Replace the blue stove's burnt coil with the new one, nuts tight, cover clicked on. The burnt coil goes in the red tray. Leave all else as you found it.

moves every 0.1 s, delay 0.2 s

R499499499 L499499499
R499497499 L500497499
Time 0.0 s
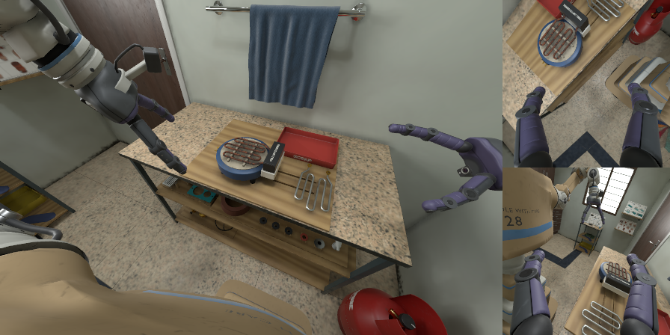C546 R566551299401507508506474596126t500426646i500574647e630550234 L459553317533590528538515409126t500575646i500426647e383491275 E521546

R499494498e499495503 L500494499e502493499
R499489498e498491503 L499490498e502487497
R499485498e497486504 L499485498e502482497
R499482498e497482504 L499481499e502479497
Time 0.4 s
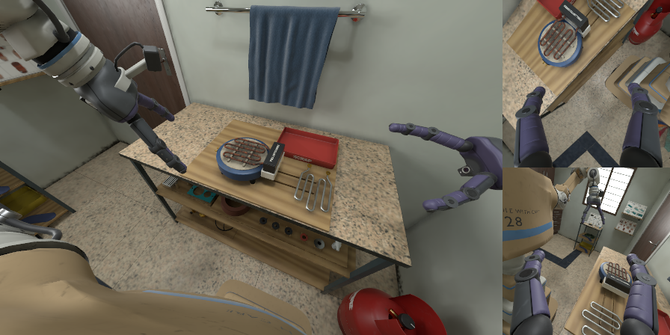C546 R566551299401507508506474596126t500426646i500574647e630551234 L460552317533590528538514409126t500575646i500426647e384491275 E521546

R499477499e497479504 L500477499e503476497
R499473499e497476504 L500474499e503475496
R499473499e498476504 L499473499e503475496
R499477498e498478503 L499477499e502477498
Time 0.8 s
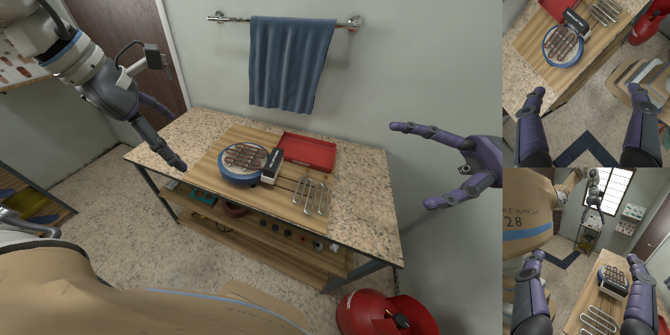C546 R567550299401507508506474596126t500426646i500574647e629552236 L460552318533590528538515409126t500575646i500426647e384491273 E521546

R499478498e498479503 L500479499e502478499
R499480499e498479503 L500480499e502479500
R499480499e498479503 L499480499e501479500
R499480499e498479502 L499480499e501478500
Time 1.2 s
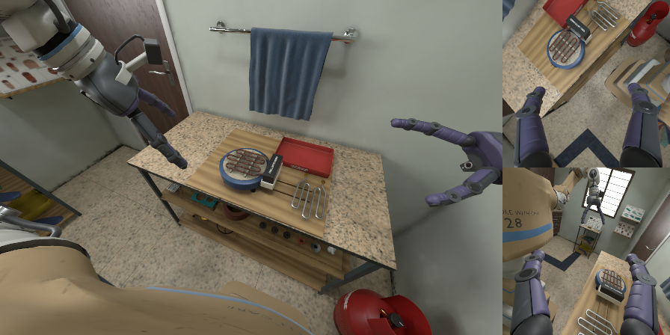C546 R567549300401507508506474596126t500426646i500574647e629551237 L460551318533590528538515409126t500575646i500426647e385489272 E521546

R499479498e498478502 L499479499e502478500
R499478498e498478502 L499479498e502477500
R499478499e498478503 L500479498e502478500
R499478499e498479503 L500478499e502478500
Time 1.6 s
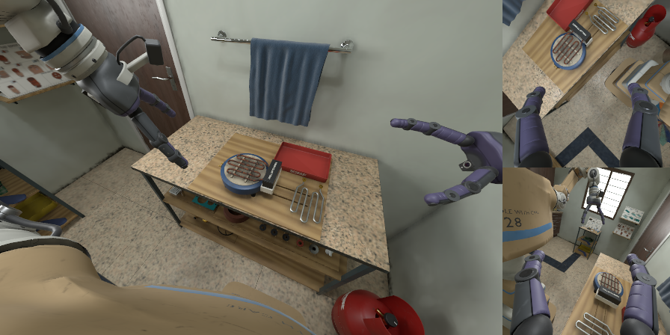C546 R567549300401507508506474596126t500426646i500574647e628551238 L460551319533590528538515409126t500575646i500426647e386489272 E521546

R499480498e499480502 L500479499e502479500
R499481498e499480502 L499480499e501479500
R499479498e498479502 L499479499e501479500
R499478498e498479502 L499479499e502478501
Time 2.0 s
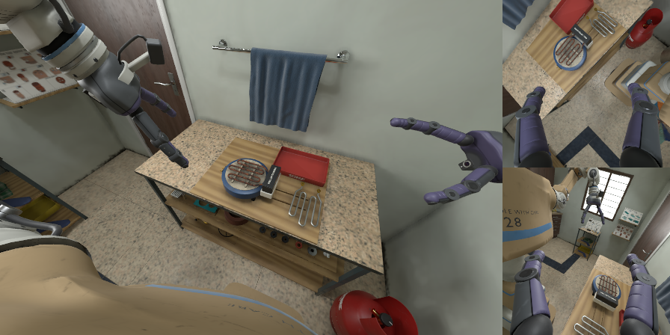C546 R567549301401507508506474596126t500426646i500574647e628551239 L460551319533590528538514409126t500575646i500426647e386488272 E521546

R499479499e499479502 L499479499e502478501
R499479499e499479503 L500479498e502479500
R499479498e498480503 L500480498e502479500
R499480498e499481502 L499481499e502479501
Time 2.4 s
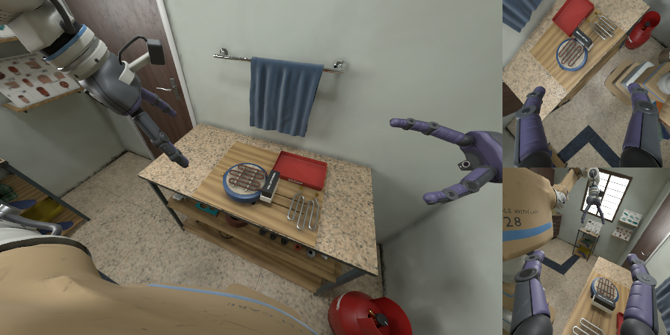C546 R567549301401507508506474596126t500426646i500574647e628551239 L460551320533590528538514409126t500575646i500426647e386488271 E521546

R498479498e499479502 L499479499e502479501
R498479498e498479503 L500479499e502479501
R499480498e498480503 L500480499e502479501
R499480499e498479503 L499479499e502479500
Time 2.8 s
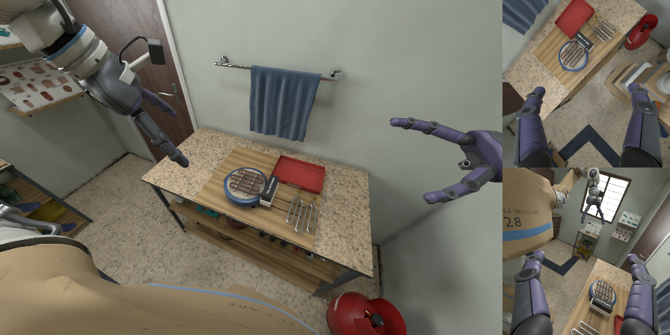C546 R567549301401507508506474596126t500426646i500574647e627551240 L460551320533590528538515409126t500575646i500426647e387488271 E521546

R499480499e498480503 L499480498e501479500
R499481498e498480503 L499481498e501479501
R499485498e498482502 L499485498e501479503
R498490498e498488502 L500491499e502486502
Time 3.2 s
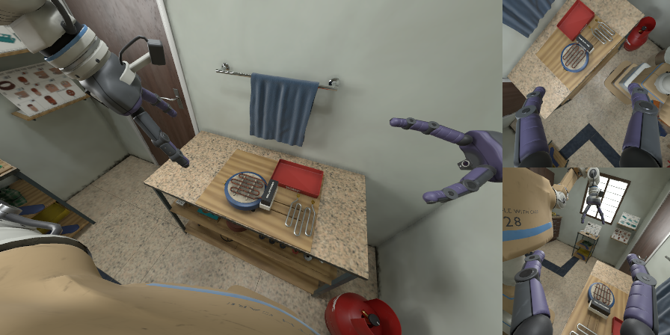C546 R567550301401507508506474596126t500426646i500574647e627552241 L461551320533590528538515409126t500575646i500426647e387488270 E521546

Re499495502 L500496499e502494501
hold
hold
B500500501
B501501507
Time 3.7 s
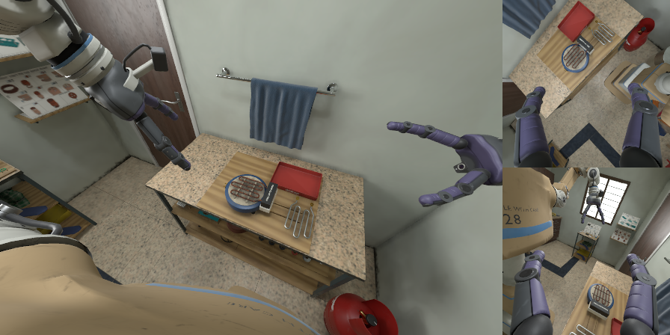C546 R567551301401507508506474596126t500426646i500574647e626551241 L461553320533590528538514409126t500575646i500426647e387486271 E521546

R499498498 L499498499 B502502516
B503504526
B504505535
B505506543
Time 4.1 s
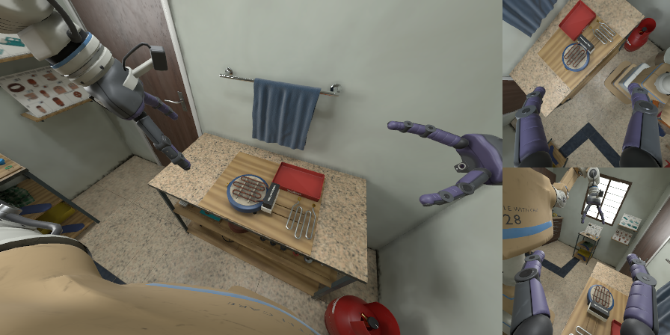C546 R567551301401507508506474596126t500426646i500574647e626551241 L461553320533590528538515409126t500575646i500426647e387486271 E521546

B506508552
B507509560
B507510566
B507511571
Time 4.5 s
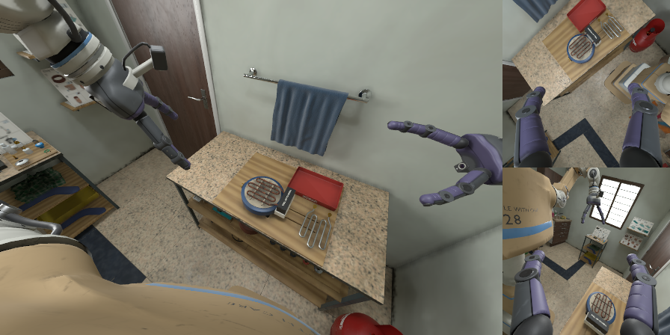C546 R567551301401507508506474596126t500426646i500574647e626551241 L460553320533590528538515409126t500575646i500426647e387486271 E521546

B508511576
B509511579
B509512579
B509513581
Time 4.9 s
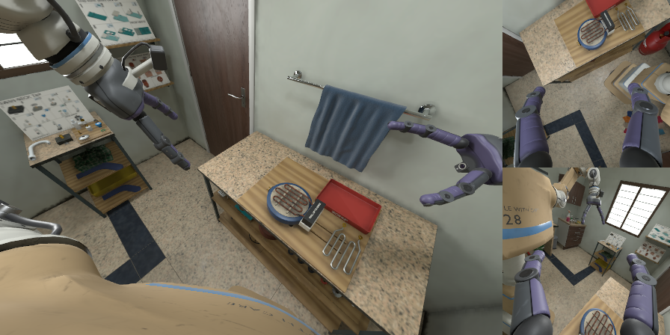C546 R567551301401507508505474596126t500426646i500574647e626551241 L460553320533590528538515409126t500575646i500426647e387486270 E521546

B509512580
B508512579
B508511576
B508510570
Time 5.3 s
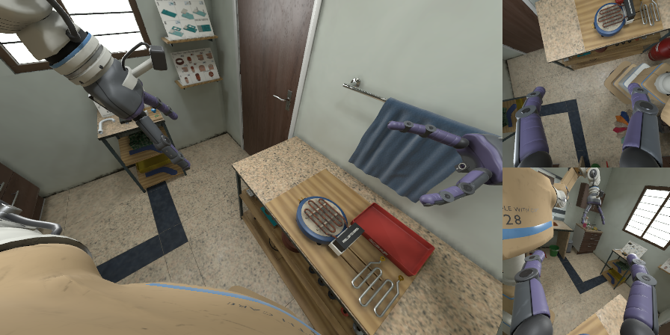C546 R567551301401507508505474596126t500426646i500574647e626551241 L460553320533590528538514409126t500575646i500426647e387486270 E521546

B508510567
B508508562
B507507555
B505507546
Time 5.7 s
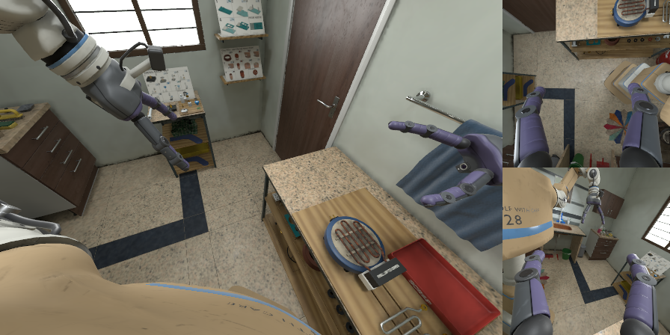C547 R567551300401507508506474597126t500426646i500574647e625552236 L460553318533590528538514409126t500575646i500426647e385487265 E521546

R488496481 B503506536
R486497485500498501500 B502504527
R489499491 B502503518
R492500494 L502499499 B501502508
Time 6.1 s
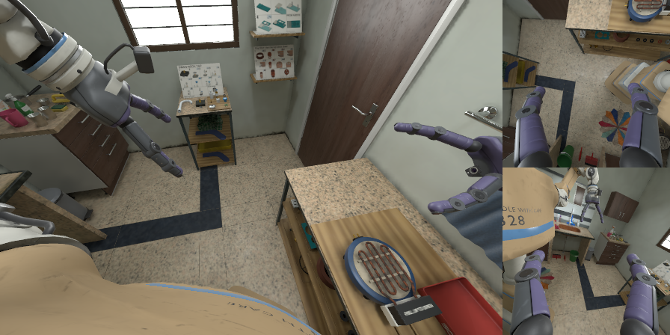C547 R567551296401508509506474596126t500426646i500574647e626555231 L458553314533590529538515409126t500575646i500426647e381489260 E521546

hold
R493499491500499501500
hold
hold
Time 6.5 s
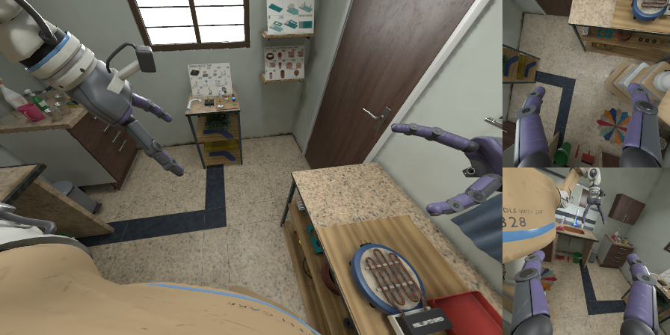C547 R565551296401508507505474596126t500426646i500574647e625556231 L458553314533590528538515409126t500575646i500426647e382488261 E521546

R491500493500499501500
R491500493
hold
hold
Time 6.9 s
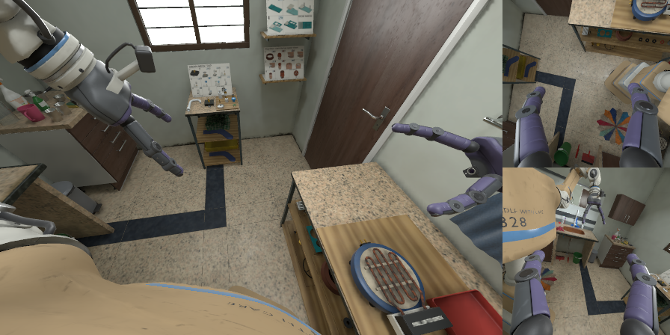C547 R565551296401508507505474596126t500426646i500574647e625556232 L458552315533590528538515409126t500575646i500426647e382488261 E521546

hold
L498501497500500500500 E496500
E480502
E453505
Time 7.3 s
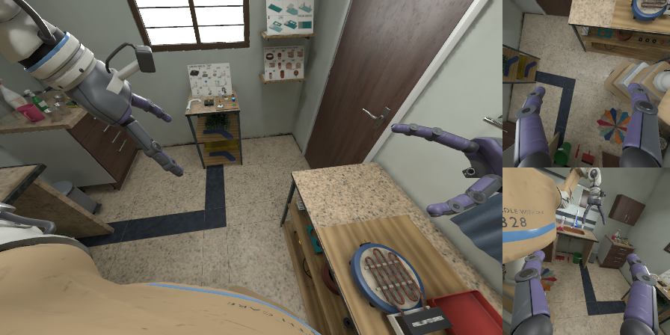C547 R565551296401508507505474596126t500426646i500574647e625556232 L458552314533590528538515409126t500575646i500426647e381488261 E521546

E422508
E392511
E367514
E350516
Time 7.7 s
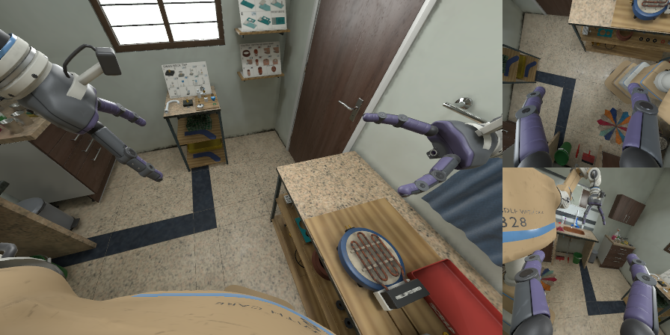C548 R554550306401508491489474596126t500426646i500574647e623556252 L445553307528590533552515416126t500575646i500426647e378488242 E512547

E342516
E345516
E356515
E377513
